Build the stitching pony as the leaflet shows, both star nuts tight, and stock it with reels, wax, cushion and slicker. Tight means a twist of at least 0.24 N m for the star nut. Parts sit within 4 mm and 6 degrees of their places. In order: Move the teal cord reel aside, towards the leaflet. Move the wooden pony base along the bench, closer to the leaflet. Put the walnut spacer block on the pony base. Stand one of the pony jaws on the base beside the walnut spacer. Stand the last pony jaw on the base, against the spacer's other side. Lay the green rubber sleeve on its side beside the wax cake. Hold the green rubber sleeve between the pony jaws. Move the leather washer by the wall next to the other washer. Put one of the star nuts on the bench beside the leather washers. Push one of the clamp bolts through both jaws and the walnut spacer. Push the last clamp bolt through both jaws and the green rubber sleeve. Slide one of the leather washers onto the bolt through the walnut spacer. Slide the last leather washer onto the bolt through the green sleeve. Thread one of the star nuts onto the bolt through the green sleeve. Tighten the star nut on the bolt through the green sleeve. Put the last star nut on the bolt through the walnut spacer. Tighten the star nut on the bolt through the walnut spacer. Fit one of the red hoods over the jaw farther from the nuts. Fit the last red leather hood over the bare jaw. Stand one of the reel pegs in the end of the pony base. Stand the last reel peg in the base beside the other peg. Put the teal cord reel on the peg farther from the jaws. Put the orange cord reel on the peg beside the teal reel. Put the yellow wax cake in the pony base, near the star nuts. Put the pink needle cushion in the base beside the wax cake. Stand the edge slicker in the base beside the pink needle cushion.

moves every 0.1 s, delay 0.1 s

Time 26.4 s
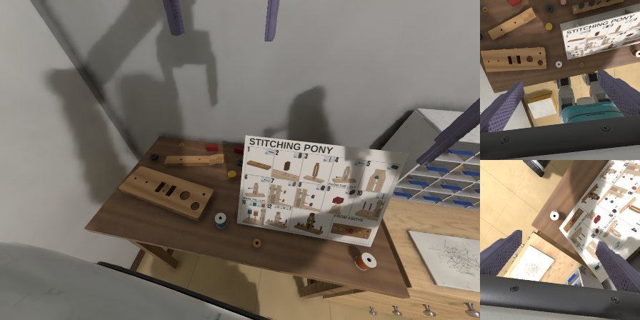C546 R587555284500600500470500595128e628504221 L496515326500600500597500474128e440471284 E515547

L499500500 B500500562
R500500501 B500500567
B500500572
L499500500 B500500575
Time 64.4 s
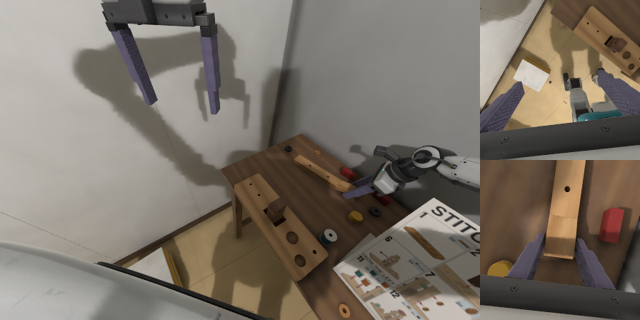C546 R608640340477594525574500567050e624546255 L474544328500600500597500474128e410486290 E515547

R500500500500500500497
hold
R500500500500500500497
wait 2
R500499500
R499494501501500500500
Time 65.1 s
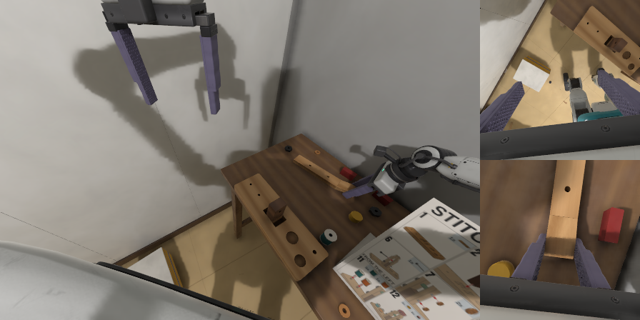C546 R608640340477594525574500567046e624546255 L474544328500600500597500474128e410486290 E515547

R498486502502500501500
R497475504503500503500
R495467506504500504500
R493464508504500504500
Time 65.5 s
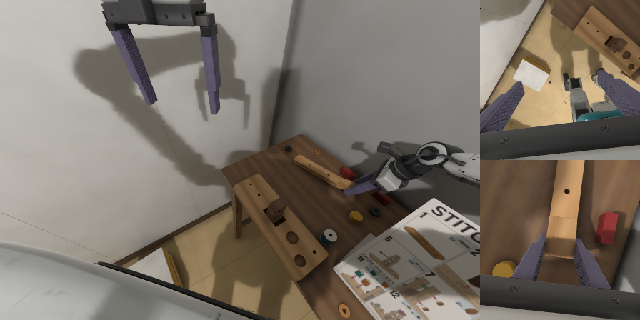C546 R607634340475593527574500567046e625543253 L474544328500600500597500474128e410486290 E515547

R491463510504500504500
R490464511505500504500
R488465513505500505500
R487466514505500505500
